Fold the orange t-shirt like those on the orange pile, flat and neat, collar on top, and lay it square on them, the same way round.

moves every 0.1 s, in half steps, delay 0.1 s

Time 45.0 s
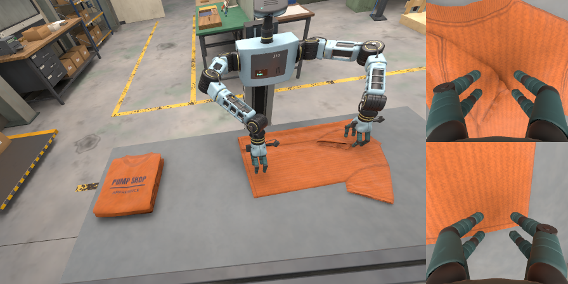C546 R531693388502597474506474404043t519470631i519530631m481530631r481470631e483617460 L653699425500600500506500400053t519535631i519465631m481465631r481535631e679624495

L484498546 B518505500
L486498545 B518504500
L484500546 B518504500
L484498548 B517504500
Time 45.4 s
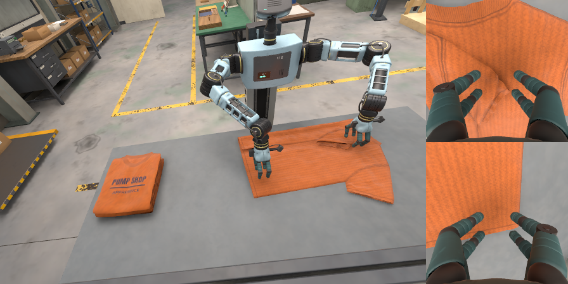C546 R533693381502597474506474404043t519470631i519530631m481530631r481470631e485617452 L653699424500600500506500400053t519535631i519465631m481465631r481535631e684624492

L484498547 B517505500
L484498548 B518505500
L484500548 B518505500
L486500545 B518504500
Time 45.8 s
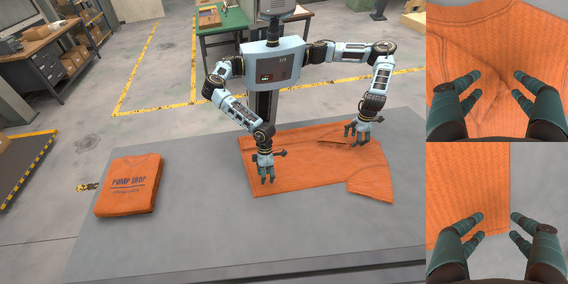C546 R536692374502597474506474404043t519470631i519530631m481530631r481470631e488617445 L653699425500600499506499400053t519535631i519465631m481465631r481535631e689625490

L484500546 B517504500
L484498546 B517504500
L484498546 B517505500
L486498543 B517505500
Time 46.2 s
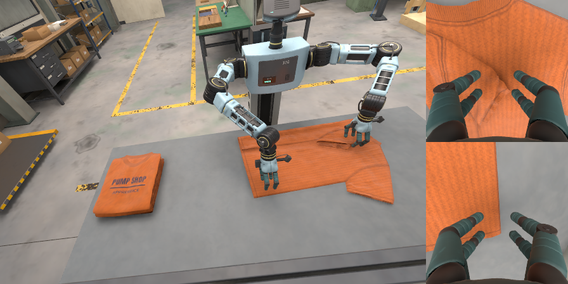C546 R538692367502597474506474404043t519470631i519530631m481530631r481470631e490617438 L652699425500600500506500400053t519535631i519465631m481465631r481535631e693625488

L487498541 B516504500
L487498541 B516504500
L485498541 B516504500
L485498541 B516504500
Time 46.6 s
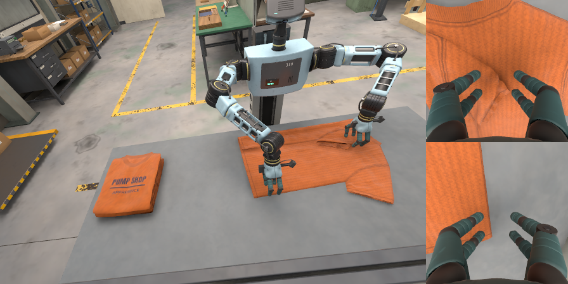C546 R540692360502597474506474404043t519470631i519530631m481530631r481470631e492617432 L653699425500600500506500400053t519535631i519465631m481465631r481535631e696626486

L487500539 B515504500
L485500539 B514504500
L487500539 B513503500
L487498537 B513503500
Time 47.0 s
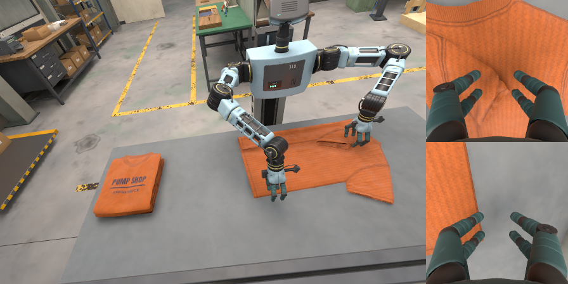C546 R542693354502597474506474404043t519470631i519530631m481530631r481470631e494617426 L652699425499600500506500400053t519535631i519465631m481465631r481535631e699627484

L487498535 B513503500
L489498531 B513504500
L491500531 B512503500
L490500529 B511503500
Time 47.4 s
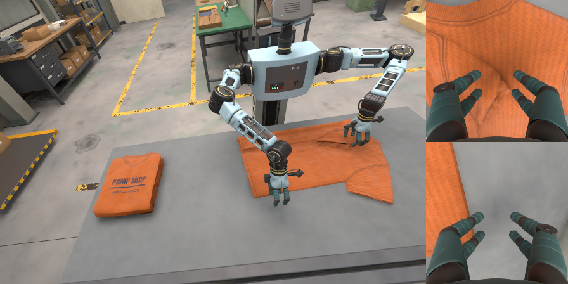C546 R543693349502597474506474404043t519470631i519530631m481530631r481470631e496617420 L653699425500600500506500400053t519535631i519465631m481465631r481535631e701627482

L490498529 B510502500
L488498527 B510503500
L490498525 B509502500
L492500523 B508502500
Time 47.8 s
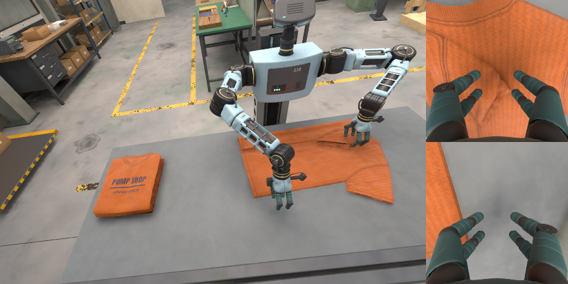C546 R544692346502597474506474404043t519470631i519530631m481530631r481470631e496617417 L652699425500600500506500400053t519535631i519465631m481465631r481535631e702628481

L494500521 B507502500
L492498521 B507502500
L494498519 B506502500
L495498516 B505501501
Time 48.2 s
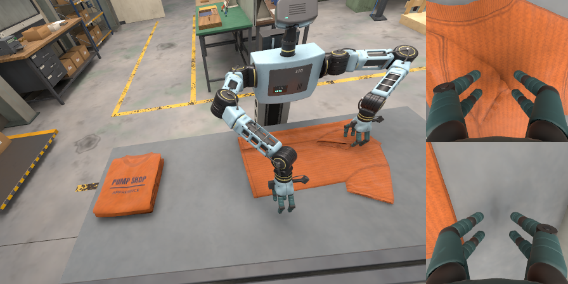C546 R546692342502597474506474404043t519470631i519530631m481530631r481470631e498617414 L652699425499600500506500400053t519535631i519465631m481465631r481535631e704628480

L495498514 B504501500
L495498512 B504501500
L495500508 B503501500
L497500506 B502500500
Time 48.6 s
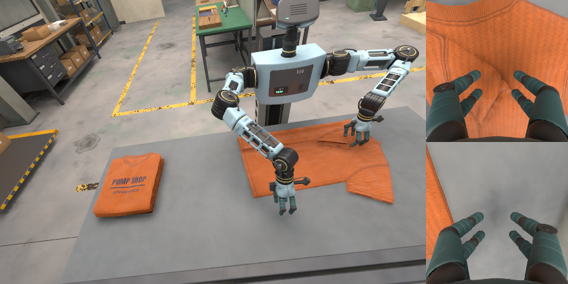C546 R546692341502597474506474404043t519470631i519530631m481530631r481470631e498617412 L652699426499600500506500400053t519535631i519465631m481465631r481535631e705628480

hold
hold
hold
hold
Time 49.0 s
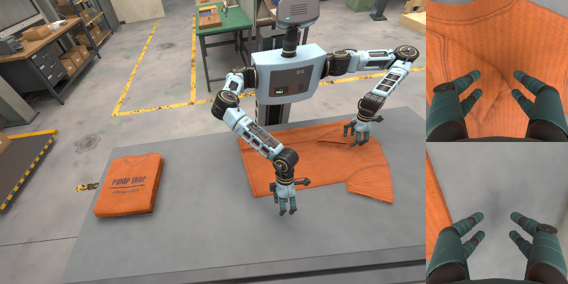C546 R546692341502597474506474404043t519470631i519530631m481530631r481470631e498617412 L652699426499600500506500400053t519535631i519465631m481465631r481535631e705628479

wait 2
R498500502e504498498 L498500502e500494496
Re504494498 Le499486492
Re506488496 Le499474488
Re508484495 Le499466486
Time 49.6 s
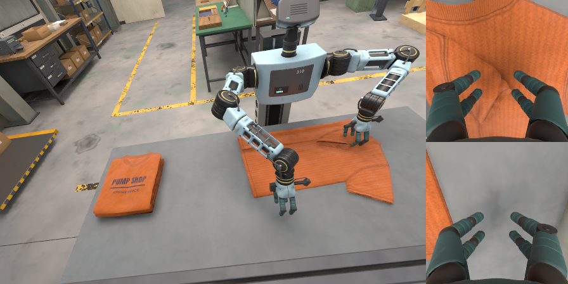C546 R546692341502597474506474404043t519470631i519530631m481530631r481470631e498616412 L652699426499600500506500400053t519535631i519465631m481465631r481535631e704627479

Re510480495 Le499460484
Re510478495 Le499460482
Re510480495 Le499462482
R498498502e508484495 Le499468484
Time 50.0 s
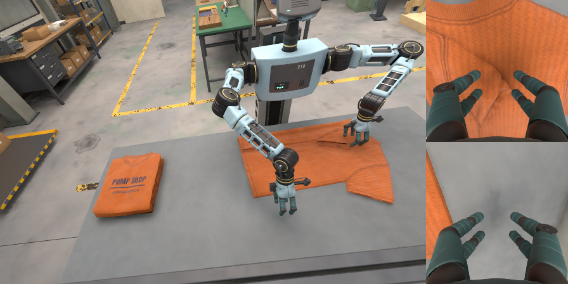C546 R546693341502597474506474404043t519470631i519530631m481530631r481470631e500612411 L652699426499600500506500400053t519535631i519465631m481465631r481535631e704620476

Re506490498 L500498502
hold
hold
hold
